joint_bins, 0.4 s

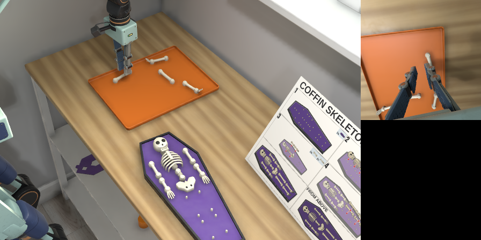R joints -4 45 6 98 -8 37 7, 537 74 877, -1 0 -100, -13 99 0, 23. Torso joints 410. Base. Camera -65 -1081 1930, 41 57 -71, 81 -58 1

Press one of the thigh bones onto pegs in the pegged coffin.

121 143 129 119 125 122 128 43 128 128 128 128
